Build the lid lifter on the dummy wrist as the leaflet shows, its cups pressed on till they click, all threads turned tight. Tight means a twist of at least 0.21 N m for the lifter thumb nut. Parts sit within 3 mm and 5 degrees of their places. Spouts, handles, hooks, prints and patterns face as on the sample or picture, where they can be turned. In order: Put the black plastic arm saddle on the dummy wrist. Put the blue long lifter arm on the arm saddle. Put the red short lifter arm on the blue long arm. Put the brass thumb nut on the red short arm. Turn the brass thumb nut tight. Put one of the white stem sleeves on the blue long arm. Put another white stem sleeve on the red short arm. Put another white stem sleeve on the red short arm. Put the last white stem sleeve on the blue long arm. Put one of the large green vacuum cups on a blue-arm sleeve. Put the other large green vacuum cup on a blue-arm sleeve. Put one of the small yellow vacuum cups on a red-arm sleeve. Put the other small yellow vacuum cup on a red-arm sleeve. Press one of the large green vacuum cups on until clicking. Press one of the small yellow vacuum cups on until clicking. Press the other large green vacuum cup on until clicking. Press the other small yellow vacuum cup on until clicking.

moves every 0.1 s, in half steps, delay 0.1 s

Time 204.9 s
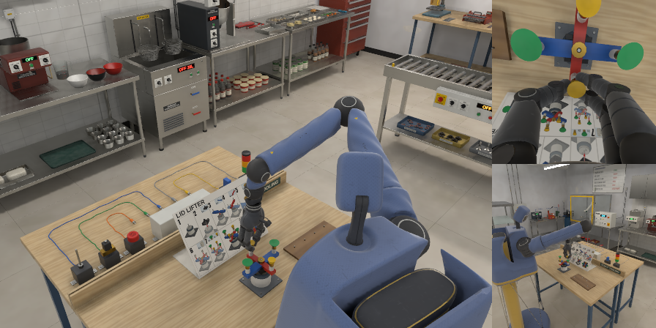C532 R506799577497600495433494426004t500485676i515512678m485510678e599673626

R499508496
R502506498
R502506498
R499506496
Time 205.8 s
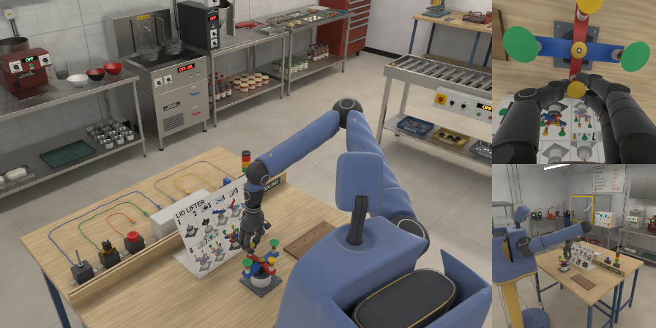C532 R506801577497600495433494426004t500485676i515512678m485510678e598675626

Rt500498500i500502500m500501500
R499494496t500497500i500503500m500503500
R499492496t500496499i500504499m500504499
R500490498t500492500i500510500m500511500
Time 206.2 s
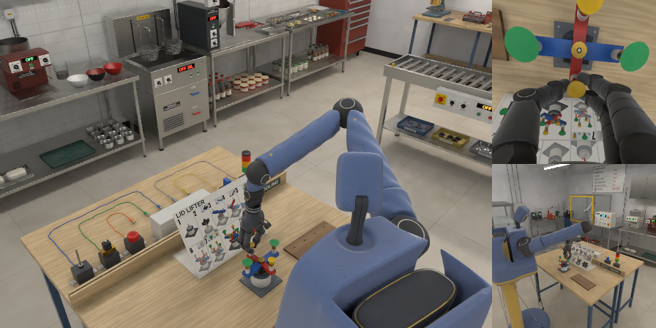C532 R506801577496600495433494426009t500482676i515515678m485513678e598674626

R500488498t500486500i500518499m500520499
R499486496t500488501i500513500m500515500
R499480496t500494500m500509500
R499474496t500499500i500501500e507484495
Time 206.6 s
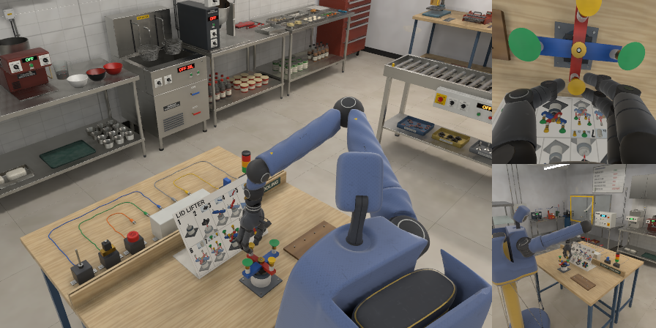C532 R506798577497600495433494426038t500469676i515529678m485529677e599673626

R499470496e509478492
R499468496e511484494
R500474498e510490496
R498480498
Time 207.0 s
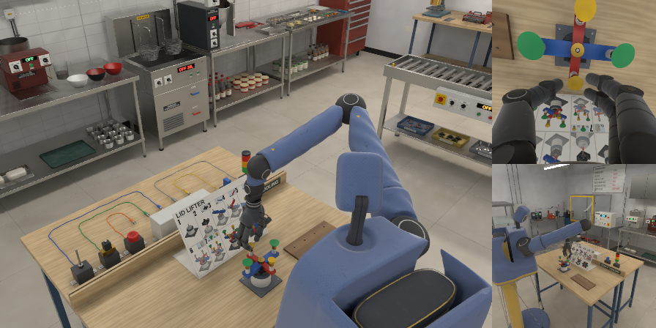C532 R506793577496600495433494426038t500469676i515530678m485530678e601668624

hold
R499496496
hold
hold
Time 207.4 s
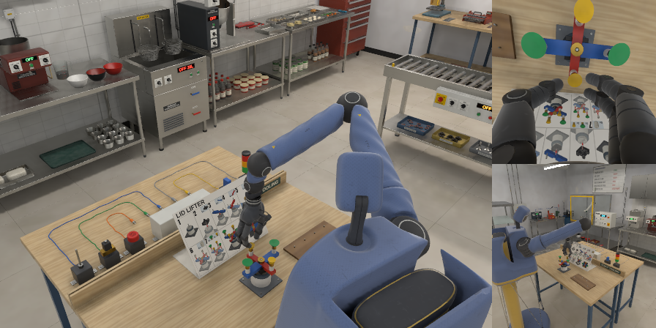C532 R506791577496600495433494426038t500469676i515530678m485530678e601668624

R504494497t500503500i500496500m500497500
R506492499t500504500m500496500
R512492498t500504500i500496500
R518494499t500504500i500496500m500496500
R522494500502500498500t500504500i500496500m500496500
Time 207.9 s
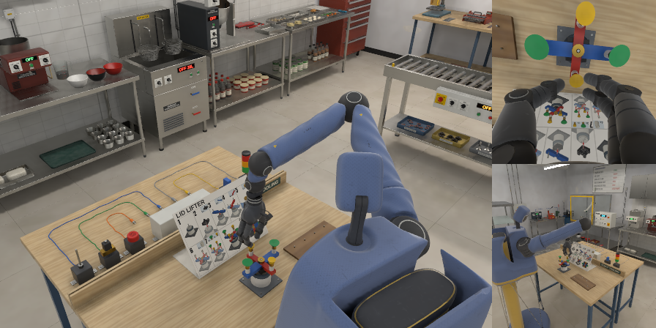C532 R508790577496600495433494426031t500473676i515526678m485526678e604667624

R526496500t500504500i500496500m500496500
R530496499t500504500i500496500m500496500
R535498501502500500500t500504500i500496500m500496500
R535498501t500504500i500496500m500496500
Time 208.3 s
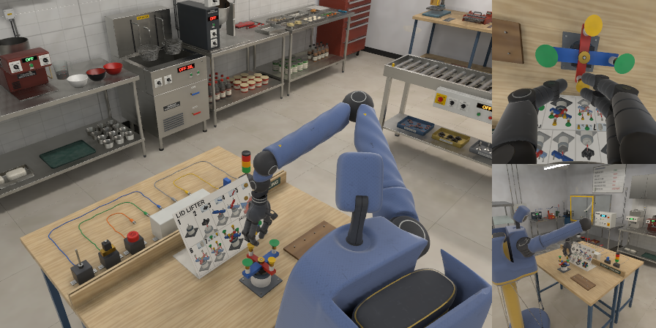C532 R514790578497600496432495426021t500478676i515521678m485522678e609667625

R535498501502500498500t500504500i500496500m500496500
R533498501504500497500t500504500i500496500m500496500e526496500
R533500501t500504500i500496500m500496500e530496499
R532502499t500504500i500496500m500496500
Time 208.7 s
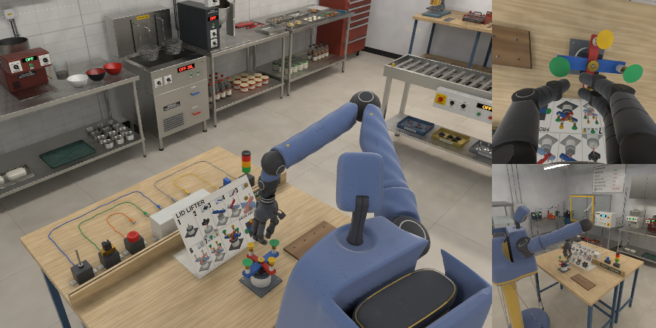C532 R521790579498600498433497426012t500482676i515517678m485517678e615666625

R530502499t500504500i500496500m500496500
R524504500502500498500t500504500i500496500m500496500
R520504501t500504500i500496500m500496500
R514504498t500504500i500496500m500496500
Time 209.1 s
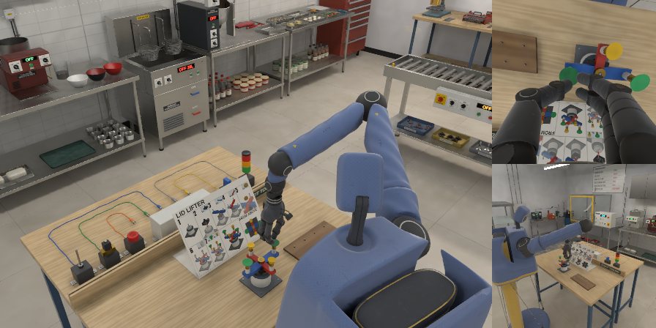C532 R527791579499600499433498426003t500487676i515512678m485513678e620667625

R510506496t500504500i500496500m500496500
R504510497i500496500m500496500
R502514498t500501500i500499500m500499500
R500516498t500503499i500497499m500497499
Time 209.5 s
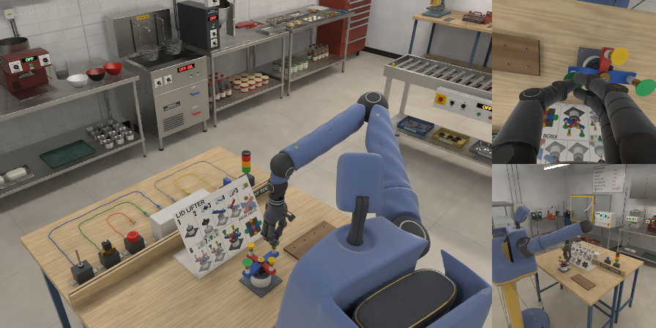C532 R529793579499600499432498426000t500491676i515508678m485509678e620669626

R497516496t500506498i500495498m500496498
R497520496t500507498m500495498
R497524496t500506498
R499526496
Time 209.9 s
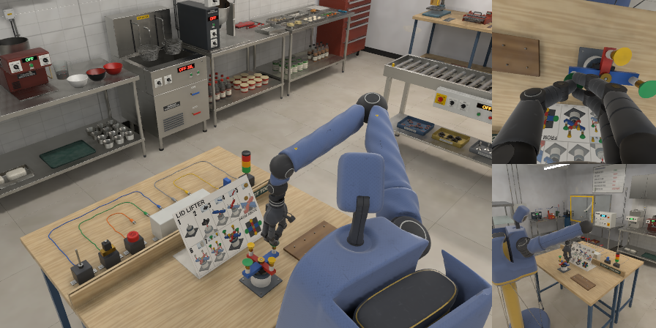C532 R529794580499600499432499426000t500494675i515506677m485507677e620670626

R499528496
hold
hold
R499520496e503512504
R499512496e507506503
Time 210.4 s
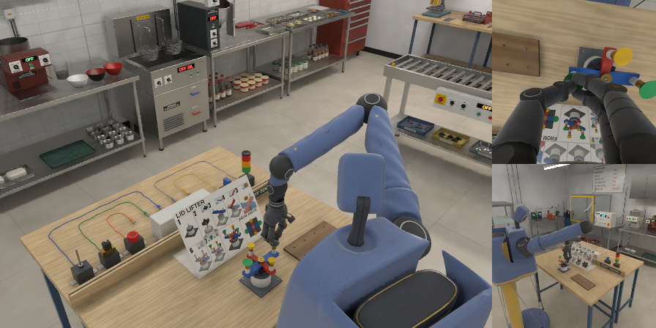C532 R529794580499600499432499426000t500494674i515506676m485506676e619669626

R499498496e510500500
R497484494
R485474492
R468472491
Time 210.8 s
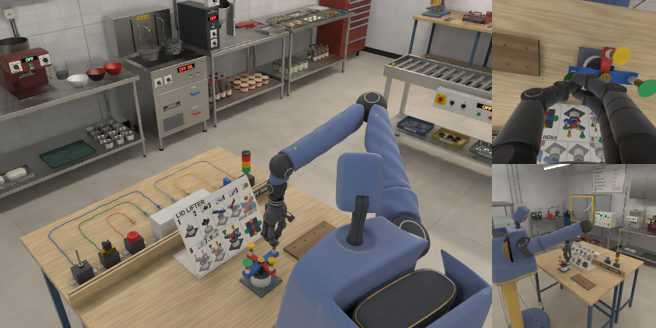C532 R528792579499600499432498426000t500494675i515506677m485507677e619667625

R447482488i500496498
R429492487
R421500484e426498494
R423504486
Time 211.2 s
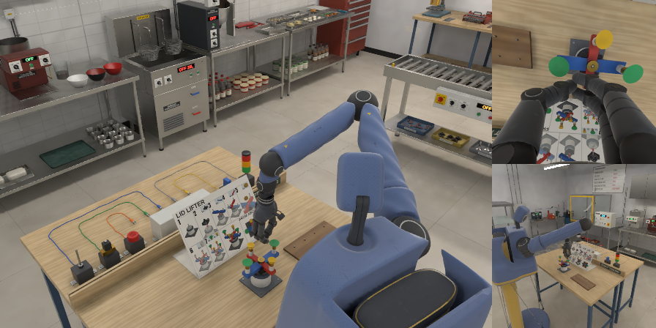C532 R515790577499600499432499426000t500494675i515506677m485507677e606666624

R439508487
R458510491t500499500i500500501m500500501
R479514493
R493516497
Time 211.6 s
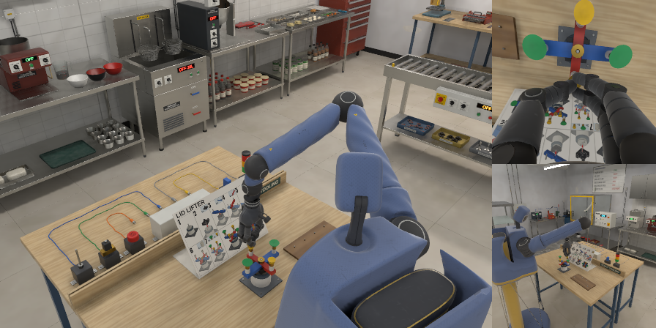C532 R505793576499600499432499426000t500492675i515507678m485507678e596667623

R499516496t500501500i500499499
R499516496
R500520498t500504499i500497499m500498499
R500526498t500506498i500495498m500496498
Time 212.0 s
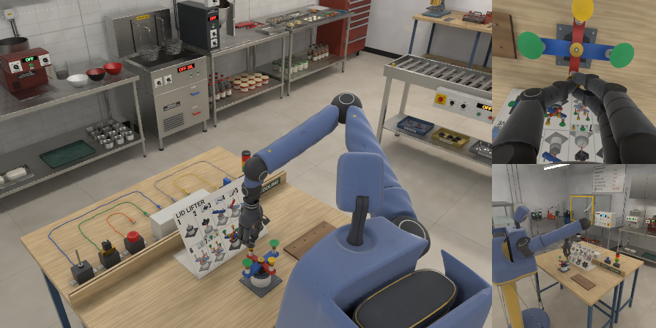C532 R505794576499600499432499426000t500492675i515506677m485507677e595668623

R500528498
R499530496
Ri500496499
hold
hold
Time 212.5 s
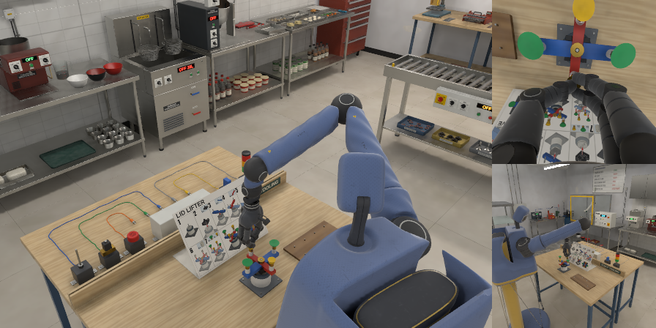C532 R505794576499600499432499426000t500493674i515506676m485506677e595669624

R499522496e503512506
R499512496
R499498496
R499484494
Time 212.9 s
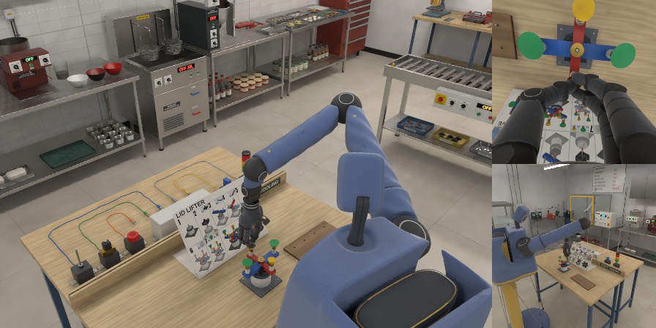C532 R505794576500600499432499426000t500494675i515506677m485506677e595668623

R497476480500500502500
R496472462t500505498
R495482442
R490492427e459490486
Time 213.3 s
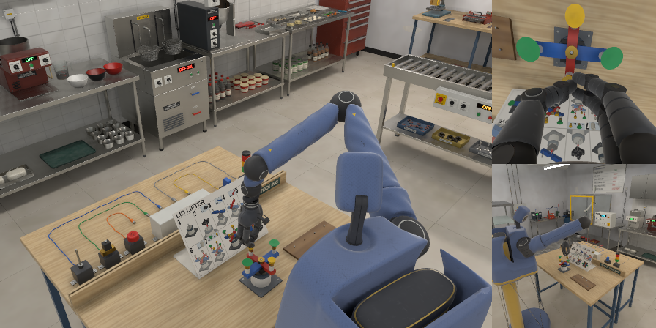C532 R504790570499600499432498426000t500494675i515506677m485506677e593665622

R487500419
R485504421
R490510437t500502499i500498499m500498499
R495512456t500500501i500499500m500500501
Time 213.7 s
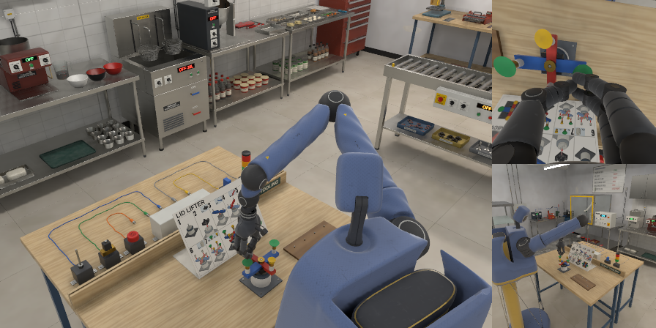C532 R502791555499600499432499426000t500494675i515506677m485506677e581664618

R498516476t500500501
R500516490t500501500i500499500
R499518496t500501500
R500516498
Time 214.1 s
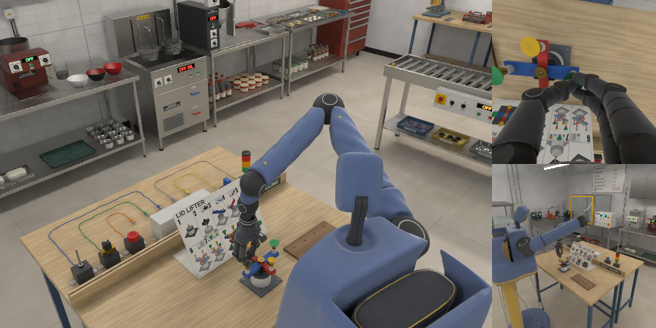C532 R502794552499600499432498426000t500494676i515507678m485507678e578667618

R500522498t500502499i500497499m500497499
R500526498t500504498i500496498m500496498e495516505
R498528498t500505498i500495498m500495498
R500530498t500506498i500494498m500495498
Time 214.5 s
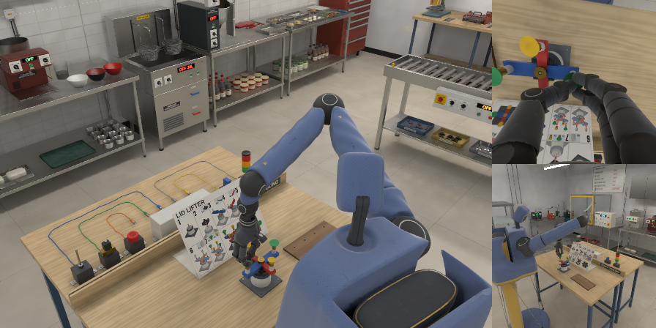C532 R502794552499600499432499426000t500494675i515506677m485506677e577666618

R500530498
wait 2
R500522498
R500512498
R500498498
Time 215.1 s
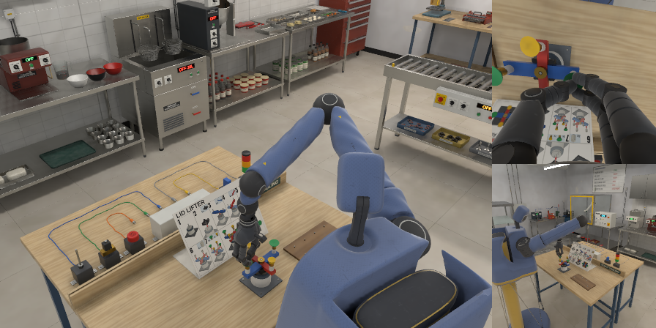C532 R502794552499600499432499426000t500494675i515506677m485506677e578666618

R502484498
R514474498
R532472499t500504499i500496499m500496499
R553482504m500497499e556490511
